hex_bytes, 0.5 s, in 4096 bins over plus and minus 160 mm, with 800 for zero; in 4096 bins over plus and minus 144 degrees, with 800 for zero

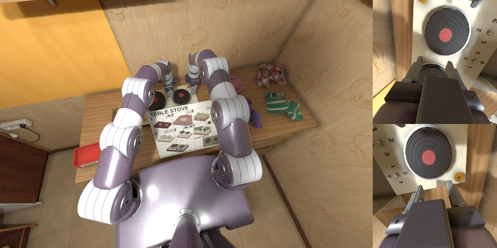R 33 701 632, -6 100 3, -23 -4 97, 60. L -101 692 605, 4 98 20, 24 19 -95, 60. Base. Camera 824, 0 88 47, 100 0 0

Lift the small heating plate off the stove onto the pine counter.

8047D59848008008005C87EF8BA9937FF8018075CA800800800
